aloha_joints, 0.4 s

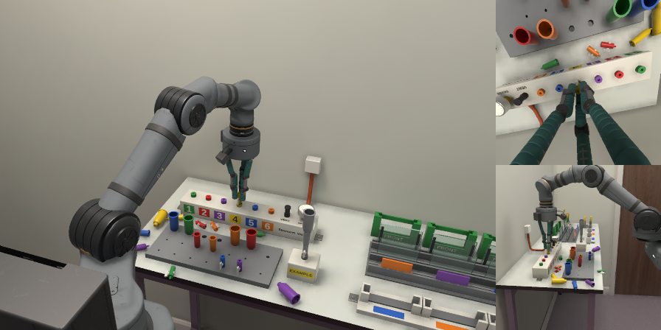R joints -30 45 47 62 -24 85 -69, 644 -38 912, 0 1 -100, -48 88 1, 12. Torso joints 701. Base. Camera -390 -394 1641, 82 27 -50, 32 -95 2
[-0.530, 0.794, 0.816, 1.087, -0.417, 1.477, -1.197, 0.09, 0.701, 0.000, 0.000, 0.000]

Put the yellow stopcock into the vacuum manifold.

[-0.541, 0.806, 0.846, 1.094, -0.402, 1.430, -1.180, 0.00, 0.701, 0.000, 0.000, 0.000]
